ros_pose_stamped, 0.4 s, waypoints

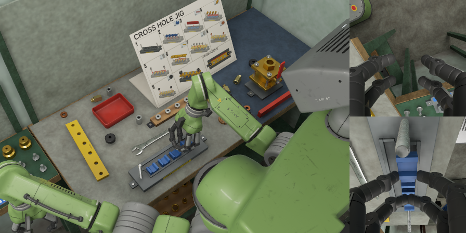R 479 -16 66, 1 34 -94, -100 1 0, 20, tips 18 -18 146, 18 19 146, -18 5 141, -18 -5 141. L 476 487 134, 0 0 -100, 40 92 0, 35, tips 18 26 147, 18 -25 146, -18 -26 146, -18 25 146. Base. Camera -101 474 1210, 48 -38 -79, -62 -79 1
right_pose: {position: {x: 0.4793, y: -0.0157, z: 0.0657}, orientation: {x: -0.693, y: 0.699, z: 0.121, w: 0.124}}
right_gripper: {position: 0.0205}
right_thumb: {thumb_x: 0.0185, thumb_y: -0.0178, thumb_z: 0.1457}
right_index: {index_x: 0.0184, index_y: 0.0187, index_z: 0.1458}
right_middle: {middle_x: -0.0184, middle_y: 0.0051, middle_z: 0.1414}
right_ring: {ring_x: -0.0184, ring_y: -0.0050, ring_z: 0.1412}
left_pose: {position: {x: 0.4763, y: 0.4868, z: 0.1337}, orientation: {x: -0.202, y: -0.979, z: 0.001, w: 0.001}}
left_gripper: {position: 0.0354}
left_thumb: {thumb_x: 0.0182, thumb_y: 0.0260, thumb_z: 0.1466}
left_index: {index_x: 0.0184, index_y: -0.0254, index_z: 0.1463}
left_middle: {middle_x: -0.0184, middle_y: -0.0255, middle_z: 0.1463}
left_ring: {ring_x: -0.0184, ring_y: 0.0247, ring_z: 0.1461}
base: {forward: 0.0000, left: 0.0000, turn_left: 0.000}

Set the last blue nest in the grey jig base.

right_pose: {position: {x: 0.4792, y: -0.0167, z: 0.0628}, orientation: {x: -0.689, y: 0.689, z: 0.156, w: 0.162}}
right_gripper: {position: 0.0059}
right_thumb: {thumb_x: 0.0185, thumb_y: 0.0065, thumb_z: 0.1339}
right_index: {index_x: 0.0184, index_y: -0.0156, index_z: 0.1286}
right_middle: {middle_x: -0.0184, middle_y: -0.0146, middle_z: 0.1301}
right_ring: {ring_x: -0.0184, ring_y: 0.0146, ring_z: 0.1300}
left_pose: {position: {x: 0.4761, y: 0.4867, z: 0.1338}, orientation: {x: -0.202, y: -0.979, z: 0.001, w: 0.001}}
left_gripper: {position: 0.0351}
left_thumb: {thumb_x: 0.0182, thumb_y: 0.0261, thumb_z: 0.1466}
left_index: {index_x: 0.0184, index_y: -0.0260, index_z: 0.1463}
left_middle: {middle_x: -0.0184, middle_y: -0.0253, middle_z: 0.1463}
left_ring: {ring_x: -0.0184, ring_y: 0.0250, ring_z: 0.1462}
base: {forward: 0.0001, left: 0.0001, turn_left: 0.000}
